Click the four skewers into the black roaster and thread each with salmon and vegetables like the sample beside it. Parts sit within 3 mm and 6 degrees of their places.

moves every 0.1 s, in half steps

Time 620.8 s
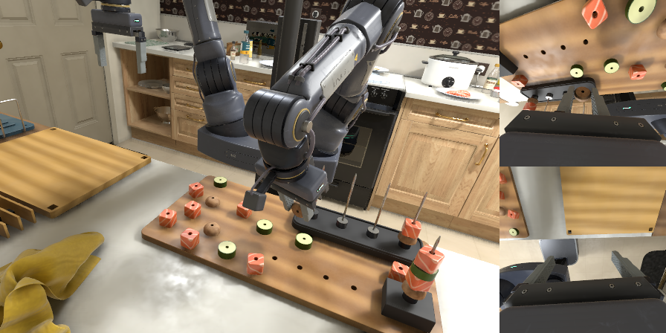C528 R424541454500600500406500533110e453473527 L534582371534587536428500569032e556499408

L535506477516530483500
L535506477513530481500
L535508477513530481500
L537508476513530479500
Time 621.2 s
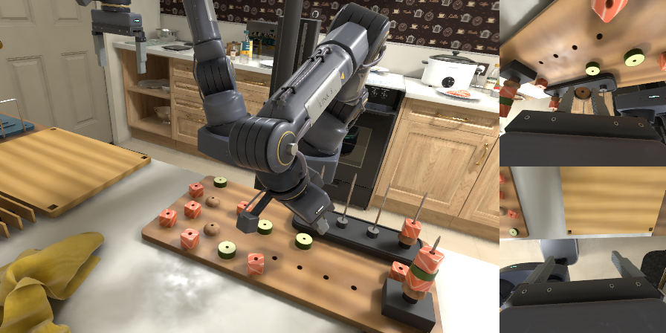C528 R424541454500600500406500533110e453473527 L542583365554577536445500584032e551507404

L539510478510530478500
L539512478510528478500
L542518481509526476500
L547526482509526474500
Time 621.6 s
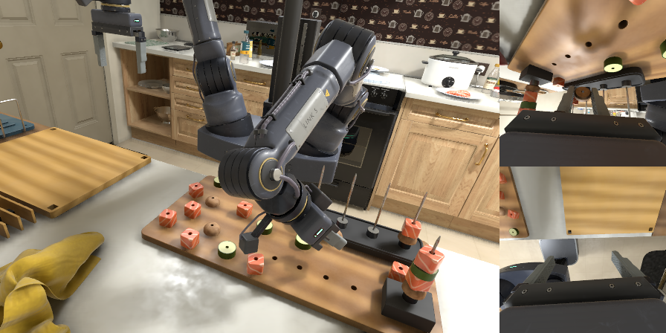C528 R424541454500600500406500533110e453473527 L550587360572563528464500593032e546513402

L544536487508524477500
L538544488506518479500
L525538494504512484500
L512526498
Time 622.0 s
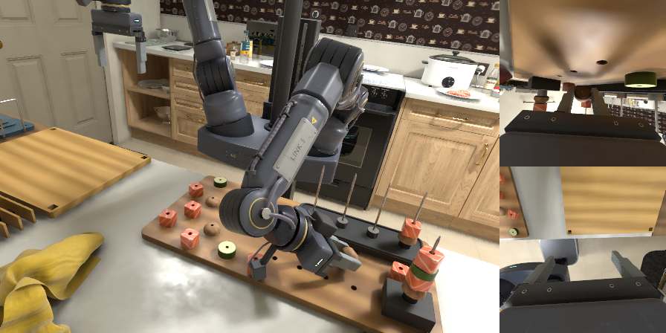C528 R424541454500600500406500533110e453473527 L558595357584550520477500597032e543521400

L504516501499502498500
L502508501499502498511
L501502502
L501500502
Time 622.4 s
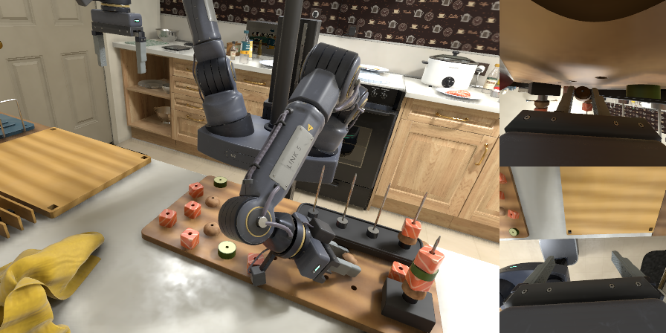C528 R424541454500600500406500533110e453473527 L558597357586548519479500598040e542522400

hold
hold
hold
L501498502499498504500
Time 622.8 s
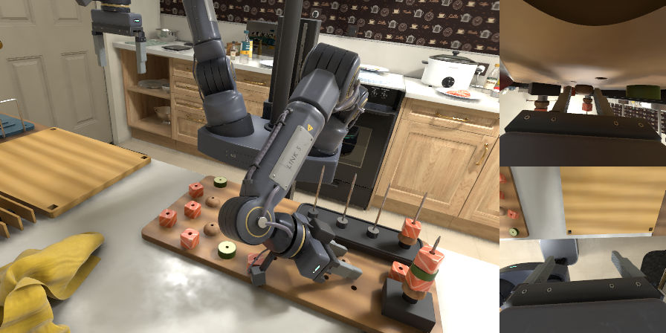C528 R424541454500600500406500533110e453473527 L558597357585549519478500598043e542522400

L498496501497496511500
L494494502495492518500
L492492502493490525500
L492494502492490530500
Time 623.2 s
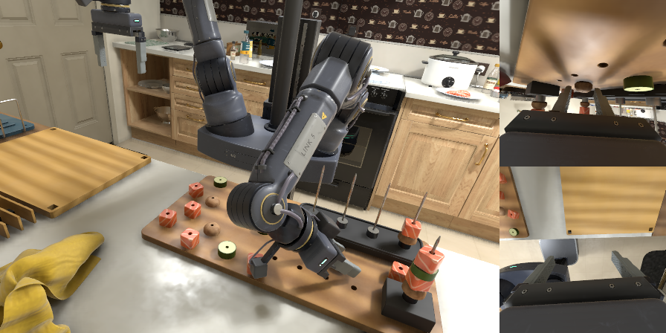C528 R424541454500600500406500533110e453473527 L557596357576562521473500596043e546518400

L496496501491490532500
L498498501491488532500
L499500502490488530500
L501502502488488531500
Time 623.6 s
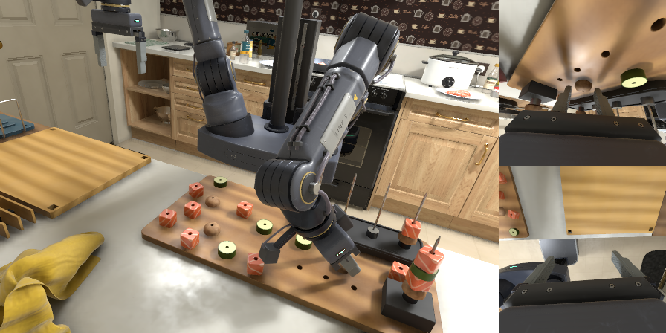C528 R424541454500600500406500533110e453473527 L556596357558579522465500594043e556509401

L501502502488488531500
L501506502488490529500
L501508502489492524500
L500508500493494517500
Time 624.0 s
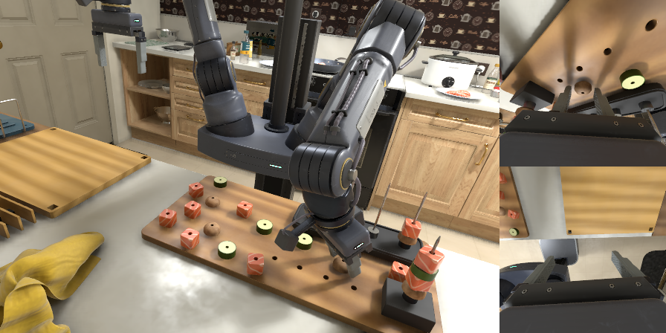C528 R424541454500600500406500533110e453473526 L556598357540590518458500591043e565503403

L500506500497496509500
L501504502497498505500
hold
L502498501
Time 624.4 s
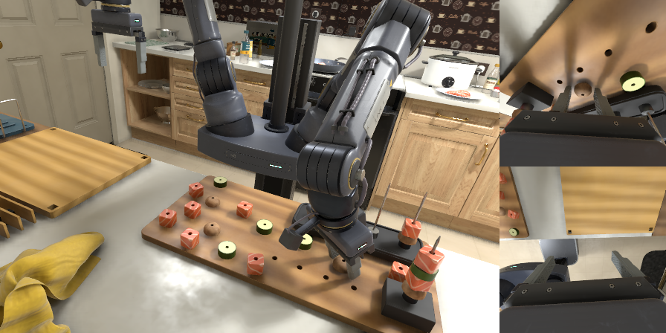C528 R424541454500600500406500533110e453473526 L556599357536591517457500590043e567502404

L502498501500500500497
hold
hold
hold
L501498502500500500496
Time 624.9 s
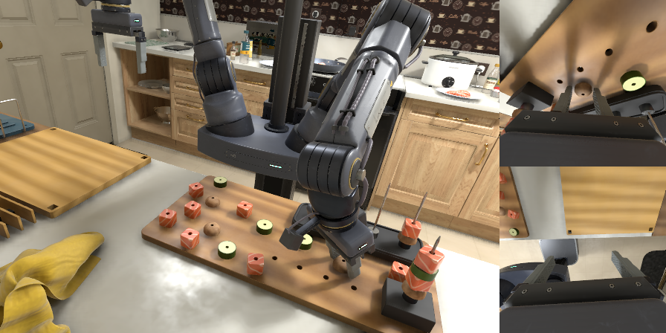C528 R424541454500600500406500533110e453473526 L556599357537591517457500590038e567502404

hold
L500498500500500500497
hold
L501500502500500500497
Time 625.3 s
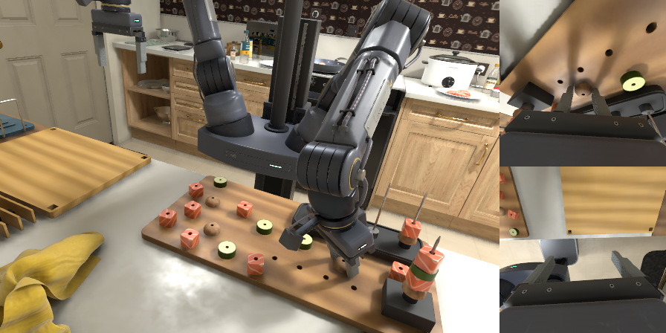C528 R424541454500600500406500533110e453473526 L556599357537591518457500590032e567502404

hold
L502500501500500500497
L502498501
hold
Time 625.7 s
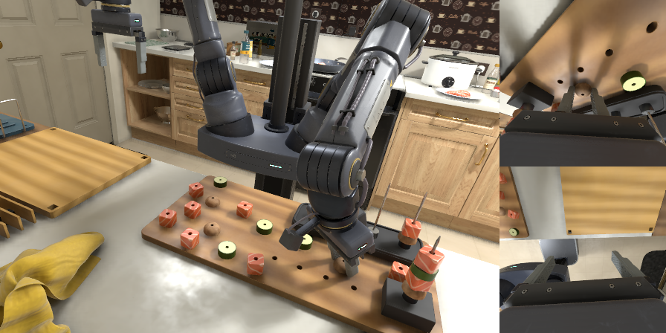C528 R424541454500600500406500533110e453473526 L556599357537591518457500590031e567502404

hold
L501484504500494500500
L504466505500488500500
L511440507500478500500
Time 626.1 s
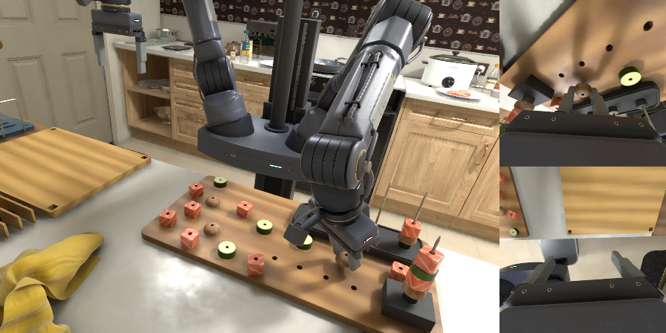C528 R424541454500600500406500533110e453473526 L556594358535591520451500587031e568501405

L519420513500470500500
L526408517500466500500
L531408520500464500500
L534408521500464500500
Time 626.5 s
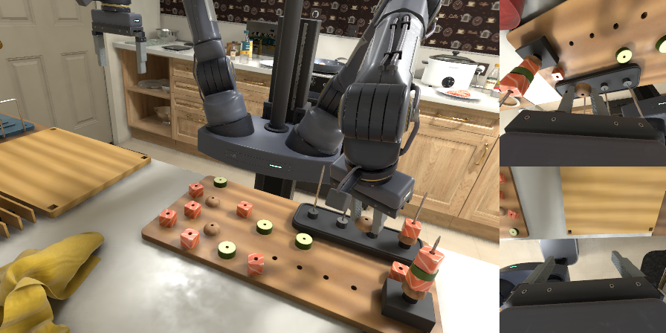C528 R424541454500600500406500533110e453473526 L562575361529592528430500572031e573493411

L537412526500464500500
L540426534502462499500
L540440542502464499500
L539466551500468500500
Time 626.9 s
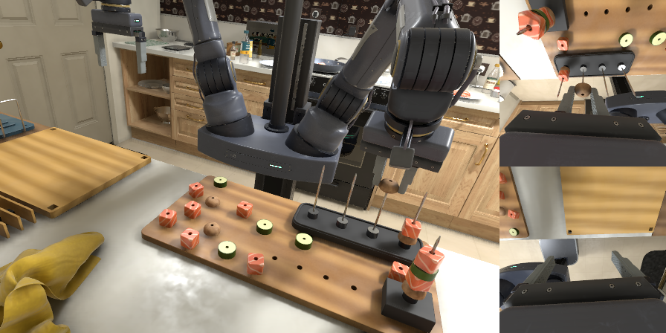C528 R424541454500600500406500533110e453473526 L570560369521591535414500551031e580485419

L536488558500470500500
L525504549500480500500
L514508531500490500500
L505506515
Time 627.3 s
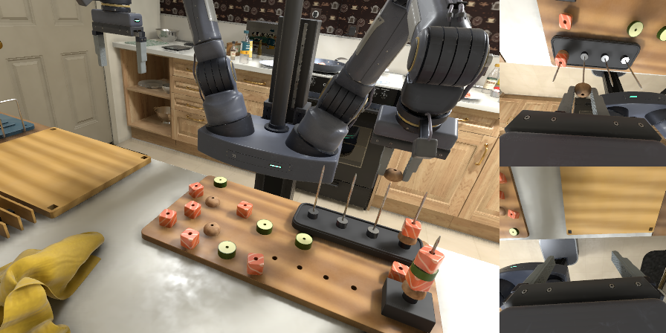C528 R424541454500600500406500533110e452473526 L575561377516592537408500539031e585481426

hold
hold
hold
L502506501
L502516501
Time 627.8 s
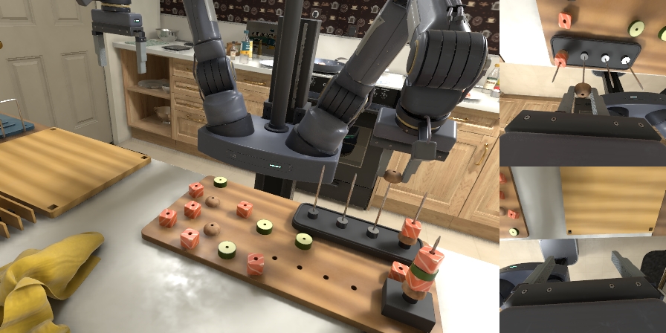C528 R424541454500600500406500533110e452473526 L575562378516591537408500539031e586481426

L501524502502498499500
L501532502
L501548502500500500500
L501562502
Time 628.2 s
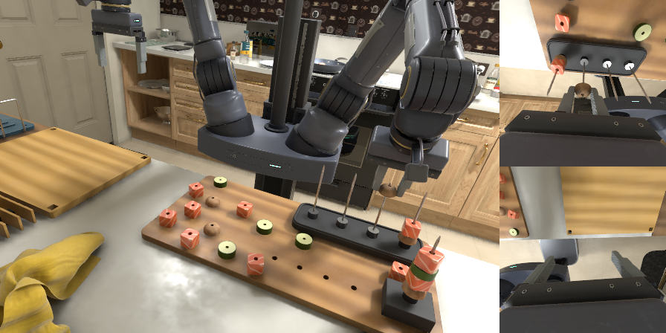C528 R424541454500600500406500533110e453473526 L575571378516591538408500539031e585482424

L501572502
L501572502
L501566502
L501554502
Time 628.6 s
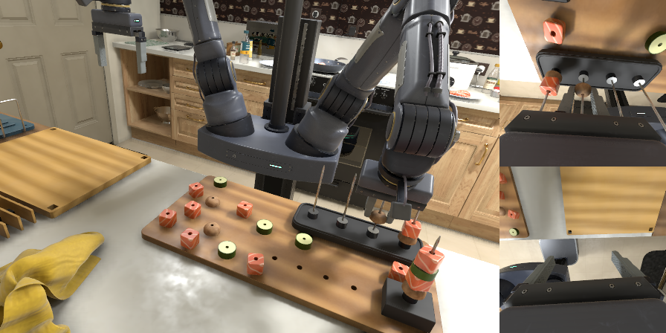C528 R424541454500600500406500533110e453473526 L575586378516591538408500539031e583487417

L501540502
L501526502498500501512
L501510502
hold
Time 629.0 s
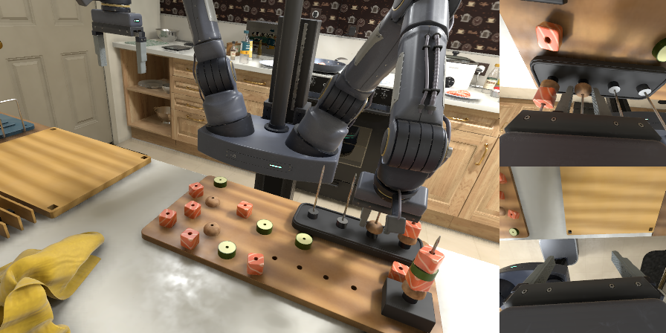C528 R424541454500600500406500533110e453473526 L575591378516591538408500539042e583489415

hold
hold
hold
L495490489
L489482476
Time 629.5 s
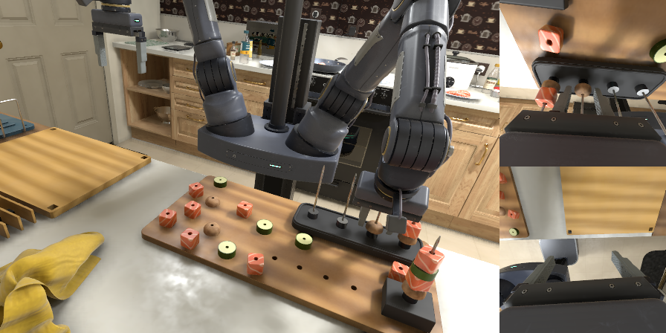C528 R424541454500600500406500533110e453473526 L574590376516591537408500539043e583489415

L484478469
L478478469
L456482480
L431490492
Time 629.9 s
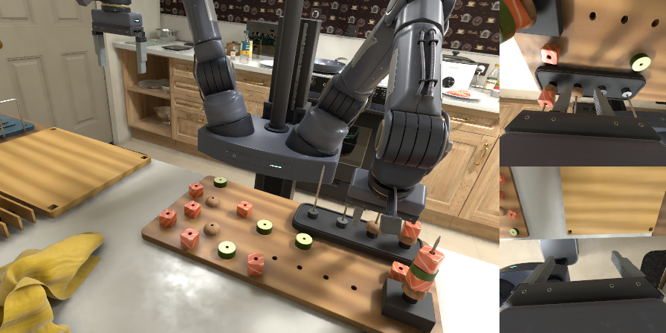C528 R424541454500600500406500533110e453473526 L566586370516591538408500539043e579491412

L410496500
L399498506
L398500508
L397502511
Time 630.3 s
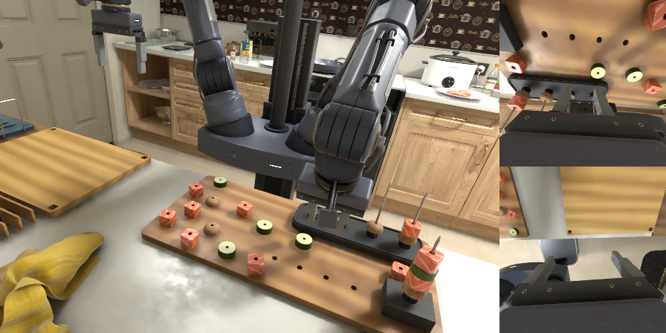C528 R424541454500600500406500533110e453473526 L544586371516591538408500539043e569494410

L397504511
L395504511
L395504511
L397504511
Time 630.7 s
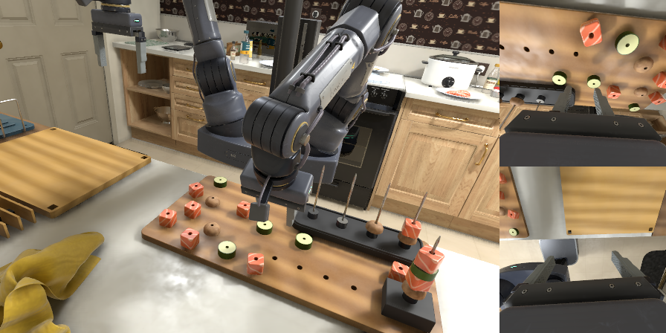C528 R424541454500600500406500533110e453473526 L521587373516591538408500539043e556499408

L397504512
L399506512
L405510510
L419512510
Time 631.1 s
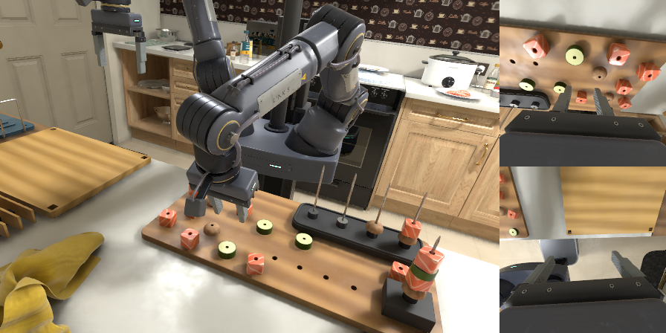C528 R424541454500600500406500533110e453473527 L500589375516591538408500539043e542508407

L444512509
L468512505
L488508502
hold
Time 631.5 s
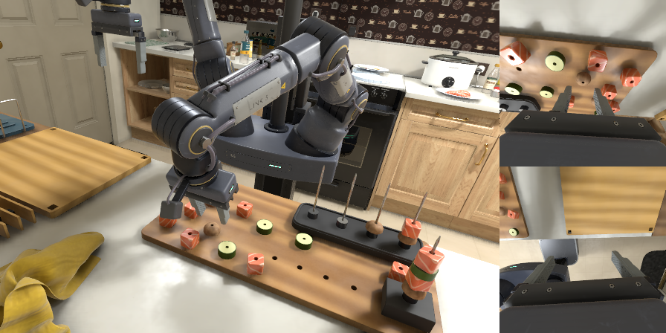C528 R424541454500600500406500533110e453473527 L493591376516591538408500539043e536513407

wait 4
L504498499
hold
hold
hold
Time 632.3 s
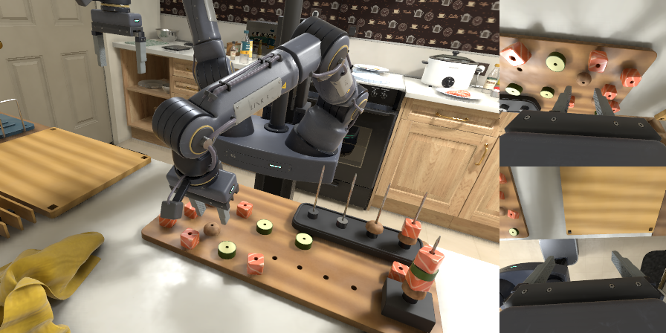C528 R424541454500600500406500533110e453473527 L493591375516591538408500539043e536513407

L503508503
L503518503
L503528503
L502532501500500500497
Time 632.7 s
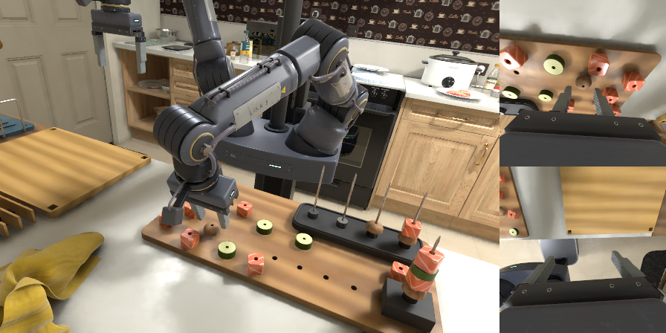C528 R424541454500600500406500533110e453473527 L493595376516591538408500539043e536514406

L502526501
L502514501
hold
L502502501500500500497
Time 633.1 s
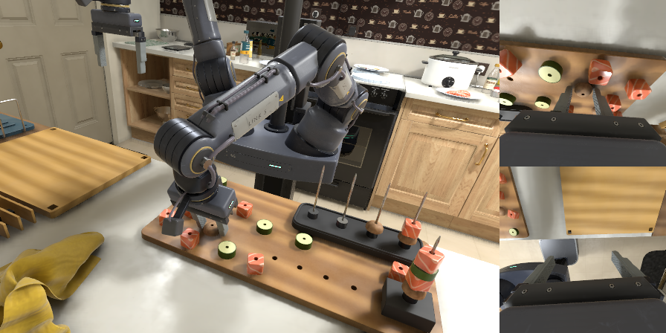C528 R424541454500600500406500533110e453473527 L493599376516591538408500539040e535516406

hold
L502498501500500500497
hold
L502498501500500500497
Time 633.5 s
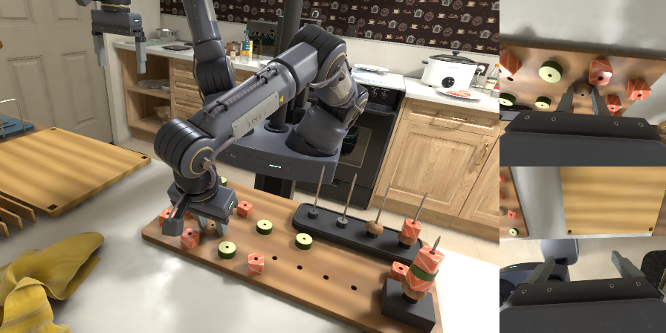C528 R424541454500600500406500533110e453473527 L493599376516591538408500539033e535516406

hold
hold
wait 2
L502484501
L509466503501500502500
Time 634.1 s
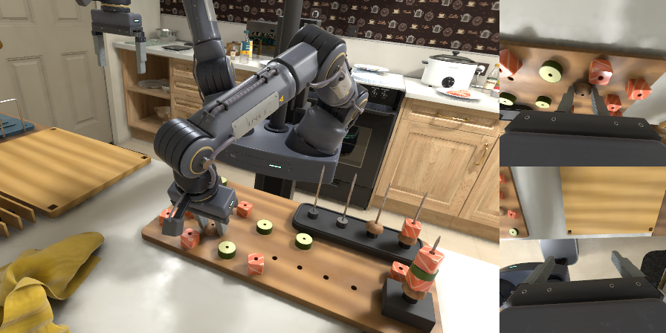C528 R424541454500600500406500533110e453473527 L494598376516591538408500539032e535516406

L526442504
L548426506
L567424507e558436514
L578430510e568436517
